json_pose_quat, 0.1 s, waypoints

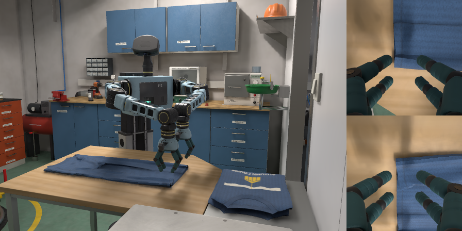R 611 -257 81, 0 0 -100, -82 -57 0, 34, tips 19 -25 131, 19 25 131, -19 25 131, -19 -25 131. L 495 -86 81, 0 0 -100, -82 -57 0, 34, tips 19 25 131, 19 -25 131, -19 -25 131, -19 25 131. Base. Camera 1557 -946 493, -79 60 -16, 60 80 0
{"right": {"position": [0.611, -0.257, 0.081], "rotation": [0.000, -0.885, 0.465, 0.002], "gripper": 0.034, "thumb": [0.019, -0.025, 0.131], "index": [0.019, 0.025, 0.131], "middle": [-0.019, 0.025, 0.131], "ring": [-0.019, -0.025, 0.131]}, "left": {"position": [0.495, -0.086, 0.081], "rotation": [0.001, 0.886, -0.464, 0.000], "gripper": 0.034, "thumb": [0.019, 0.025, 0.131], "index": [0.019, -0.025, 0.131], "middle": [-0.019, -0.025, 0.131], "ring": [-0.019, 0.025, 0.131]}, "base": [0.000, 0.000, 0.000]}

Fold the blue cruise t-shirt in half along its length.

{"right": {"position": [0.611, -0.257, 0.046], "index": [0.019, 0.026, 0.131], "ring": [-0.019, -0.026, 0.131]}, "left": {"position": [0.498, -0.082, 0.046], "rotation": [-0.003, 0.886, -0.463, -0.001]}, "base": [0.000, 0.000, 0.001]}
